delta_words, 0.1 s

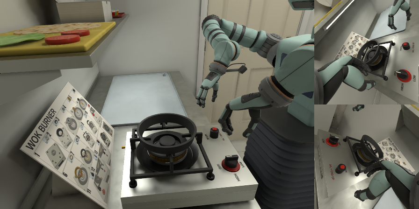R 181 349 668, 0 100 0, -82 0 -57, 50, tips 12 8 104, 20 70 105, 5 70 105. L 181 281 381, 0 100 0, 88 0 -47, 22, tips 13 -22 104, 20 -56 105, 5 -56 105. Base. Camera 537, -2 47 88, 100 4 0

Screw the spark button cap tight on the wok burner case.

R left 9 up 17 away 47 tipaway 0 close 1t500500500i501500500m500500500 L right 0 close 1t500499499i500500500m500500500 B500500500
